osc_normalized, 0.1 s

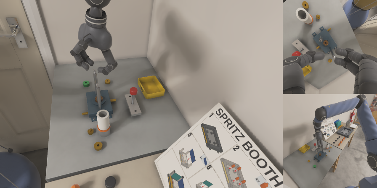R 536 -517 197, -2 15 -99, -21 97 15, 27, tips 0 -26 158, 15 24 160, -15 24 160. Base. Camera 168 -924 578, 65 35 -68, 54 -84 8

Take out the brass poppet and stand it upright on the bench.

[-0.070, -0.038, -0.024, -0.005, -0.001, -0.125, 0.65, 0.000, 0.000, 0.000, 0.000, 0.000, 0.000, 0.000, 0.000, 0.000, 0.000, 0.000, 0.000]
